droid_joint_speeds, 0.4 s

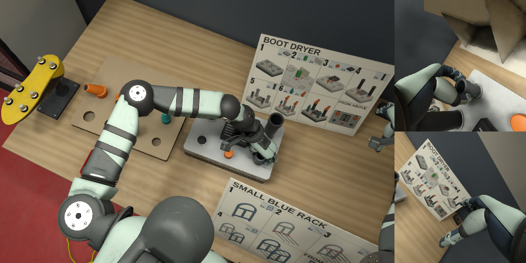R joints 162 16 -11 89 -8 -36 -25, 563 -319 374, 0 0 -100, 98 22 0, 81, tips 13 -10 103, 18 89 104, 3 90 105, -11 90 102. L joints 97 12 78 87 43 -18 -104, 456 -97 129, 3 -2 -100, 12 99 -1, 33, tips 13 -16 104, 21 -61 106, 5 -62 106, -9 -37 47. Torso joints 713. Base. Camera 106 -39 1124, 32 15 -94, 44 -90 1

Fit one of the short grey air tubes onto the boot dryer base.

[0.00, 0.00, 0.00, 0.00, 0.00, 0.00, 0.00, 0.00, 0.000, 0.000, 0.000, 0.000, 0.000, 0.000, 0.000, 0.000, 0.000, 0.000, 0.000, 0.000, 0.12, 0.05, 0.05, 0.08, 0.06, -0.06, 0.09, 0.25, 0.000, 0.033, 0.000, -0.002, -0.039, -0.002, 0.000, -0.037, -0.002, 0.000, 0.006, 0.016, 0.000, 0.000, 0.000, 0.000]
